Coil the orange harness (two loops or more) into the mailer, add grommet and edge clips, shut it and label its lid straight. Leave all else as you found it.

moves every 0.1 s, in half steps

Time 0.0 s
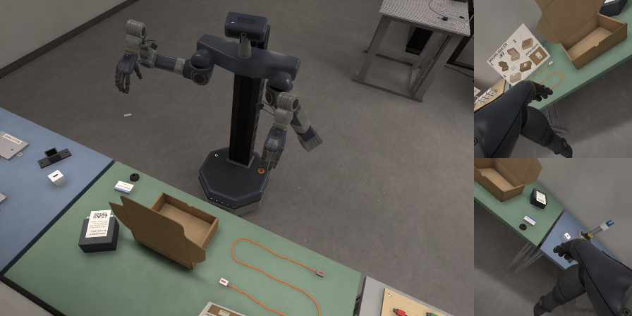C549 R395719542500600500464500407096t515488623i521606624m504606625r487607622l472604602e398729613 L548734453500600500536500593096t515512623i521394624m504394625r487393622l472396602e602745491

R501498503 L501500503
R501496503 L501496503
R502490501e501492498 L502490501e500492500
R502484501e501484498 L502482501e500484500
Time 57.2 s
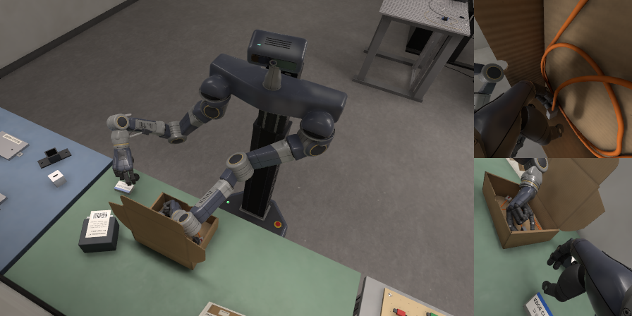C549 R408762439504599487522486403030t515524625i524569625m507569625r490540566l478540559e447760507 L441784407415553508472467410032t514477624i524430625m506429625r490459562l478460556e521735439

Ll501500502
Lr500500502
Ll500500502
Lr500501501l500500502
Lr500501501
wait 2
L504496501
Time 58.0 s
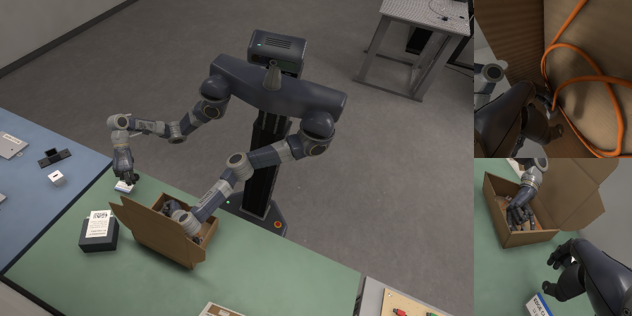C549 R408762439504599487522486403030t515524625i524569625m507569625r490540566l478540559e447760507 L441784407415553508472467410032t514477624i524430625m506429625r490460566l478461559e521735439

hold
L502498501
hold
hold
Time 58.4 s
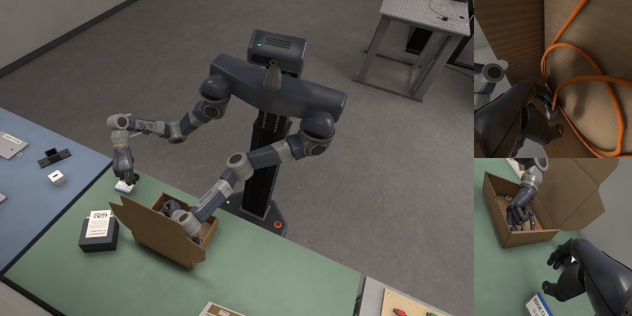C549 R408762439504599487522486403030t515524625i524569625m507569625r490540566l478540559e447760507 L441784407415553508472467410032t514477624i524430625m506429625r490460566l478461559e521735439

Li498494500
Li498493501
Li498493500
Li499493500
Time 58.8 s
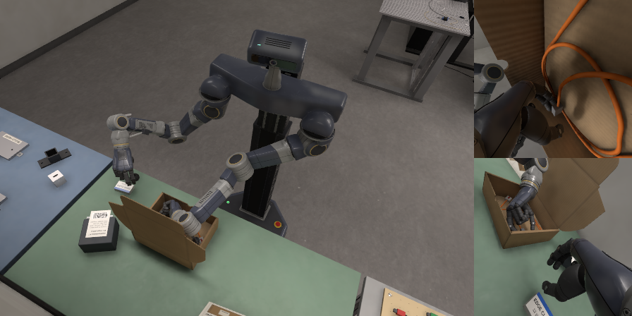C549 R408762439504599487522486403030t515524625i524569625m507569625r490540566l478540559e447760507 L441784407415553508472467410036t514477624i522423626m506429625r490460566l478461559e521735439

Li499494500
Li500494500
hold
hold
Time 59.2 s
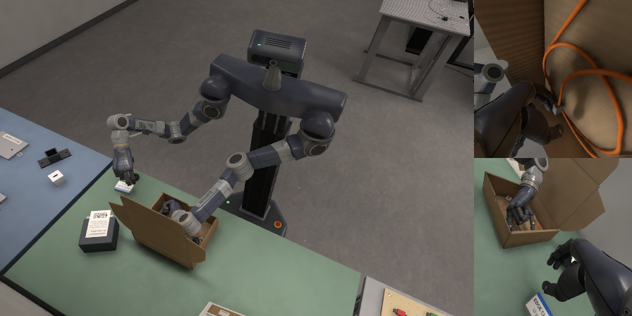C549 R408762439504599487522486403030t515524625i524569625m507569625r490540566l478540559e447760507 L441784407415553508472467410039t514477624i521416626m506429625r490460566l478461559e521735439

Li500499500
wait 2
R496522467502482513500t500492500i500508500m500508500 L506464506
R493542440504460527500t500484500i500516500m500517500 L509432511e484474528
R496536467509448522500t500484500i500516500m500516500 L508420513e476454532
